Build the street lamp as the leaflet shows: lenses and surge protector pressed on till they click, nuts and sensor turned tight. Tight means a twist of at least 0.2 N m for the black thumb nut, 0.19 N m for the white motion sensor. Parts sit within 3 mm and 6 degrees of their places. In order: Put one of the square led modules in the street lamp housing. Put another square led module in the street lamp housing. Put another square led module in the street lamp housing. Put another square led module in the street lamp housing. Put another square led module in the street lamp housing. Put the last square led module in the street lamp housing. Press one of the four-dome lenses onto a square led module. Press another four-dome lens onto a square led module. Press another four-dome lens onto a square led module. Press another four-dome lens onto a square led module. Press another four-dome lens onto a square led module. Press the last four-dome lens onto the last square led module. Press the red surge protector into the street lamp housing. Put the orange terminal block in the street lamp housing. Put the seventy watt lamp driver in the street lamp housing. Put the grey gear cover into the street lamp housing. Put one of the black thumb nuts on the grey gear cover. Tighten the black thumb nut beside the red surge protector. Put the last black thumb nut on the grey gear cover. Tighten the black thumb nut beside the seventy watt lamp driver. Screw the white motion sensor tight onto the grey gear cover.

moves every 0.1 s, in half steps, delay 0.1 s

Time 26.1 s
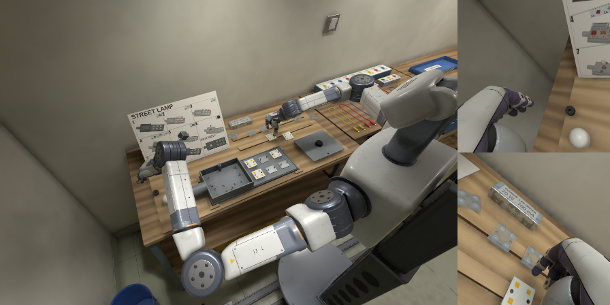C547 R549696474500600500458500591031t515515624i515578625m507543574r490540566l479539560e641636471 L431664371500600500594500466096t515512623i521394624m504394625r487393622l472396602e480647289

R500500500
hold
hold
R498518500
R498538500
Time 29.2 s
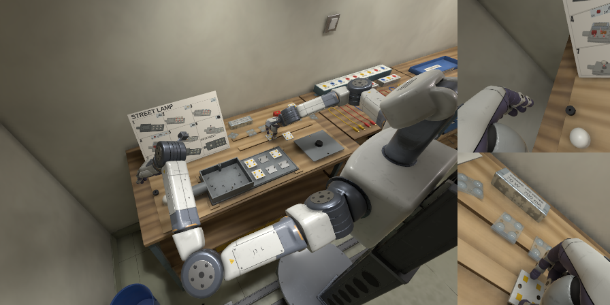C547 R549705474500600500458500591016t515526624i515571625m507543570r490540563l480539557e640640470 L431664371500600500594500466096t515512623i521394624m504394625r487393622l472396602e480647290

Rm500500497r500500497
Rm500500497r500500497l500500498
R498500498
R497484490m500500497r500501497l500500498
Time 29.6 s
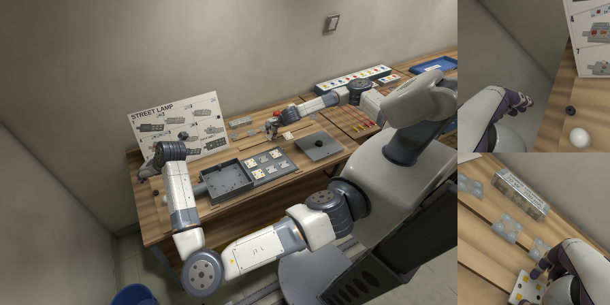C547 R549705474500600500458500591016t515526624i515571625m507543566r491540559l479540554e640640470 L431664371500600500594500466096t515512623i521394624m504394625r487393622l472396602e480647290

R491466475
R479450441500502502500
R468450408m500501498r499501499l500501499
R461458383500502502500
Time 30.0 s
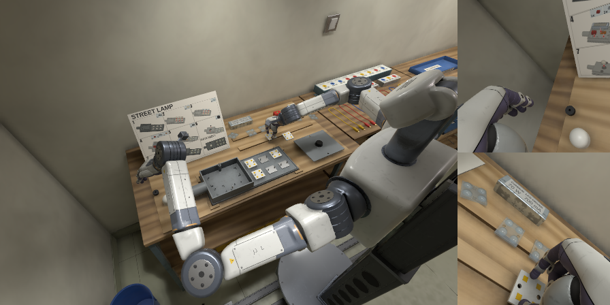C547 R547699466499600500458500591016t515526624i516572625m507544564r491541557l479540552e635637470 L431664371500600500594500466096t515512623i521394624m504394625r487393622l472396602e480647290

R458468374
R457484370498500502500m500501500r500502499l500501499
R458496378498500502500
R468514408498502502500
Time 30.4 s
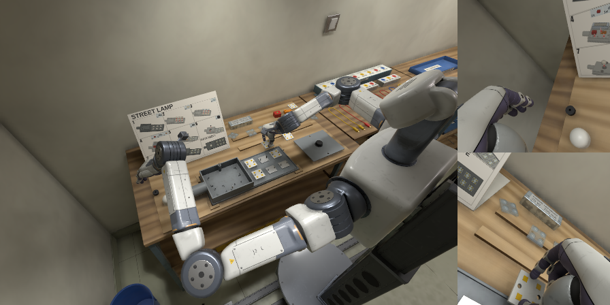C547 R538693442498600499459500591017t515526624i516572625m507545563r490542556l478541551e617637465 L431664371500600500594500466096t515512623i521394624m504394625r487393622l472396602e480647290

R481526441
R493522475
R497510494
hold
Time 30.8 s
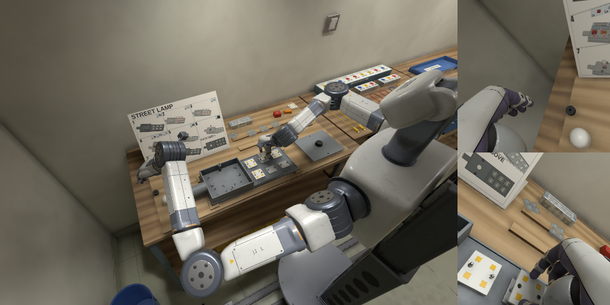C547 R535697431497600499460500592017t515526624i516572625m507545563r490543556l478542551e611639461 L431664371500600500594500466096t515512623i521394624m504394625r487393622l472396602e480647290

R500500500
hold
R500502500500498502500
R500508498
R500514498502498502500
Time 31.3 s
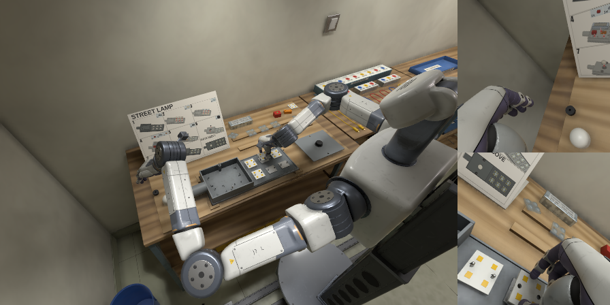C547 R535697431496600499459500591017t515526624i516572625m507545563r490543556l478542551e611639462 L431664371500600500594500466096t515512623i521394624m504394625r487393622l472396602e480647289

R500516498
R498516500
R498516500
R500514500
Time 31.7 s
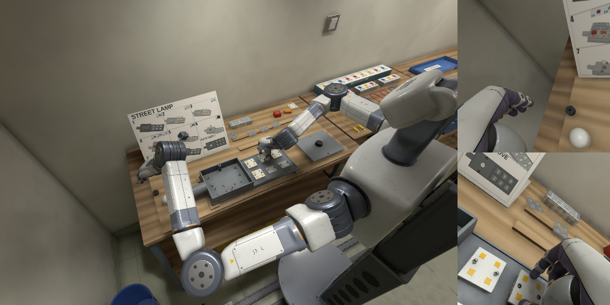C547 R534700431496600499459499591017t515526624i516572625m507545563r490543556l478542551e611641461 L431664371500600500594500466096t515512623i521394624m504394625r487393622l472396602e480647289

R500512500
R500508500
hold
hold
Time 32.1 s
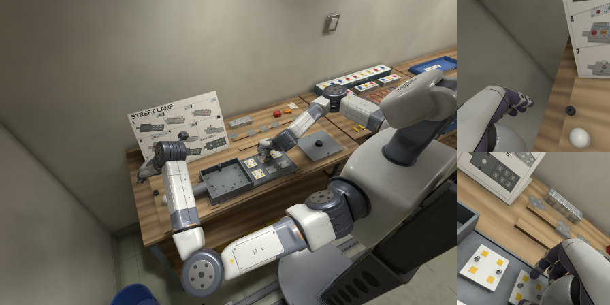C547 R534702431496600499459499591017t515526624i516572625m507545563r490543556l478542551e611642461 L431664371500600500594500466096t515512623i521394624m504394625r487393622l472396602e480647290

R500502500t501515496i501485496m500500501r500500501l500500501
R500500500t500505499i500493499m500499505r500498503l501499503
R500498500t500493500i500503500m500500507r500498505l501498507
R502494502t500489500i500506500m500499509r500498508l500498505
R509482509t500488500i500508500m499499507l500499503
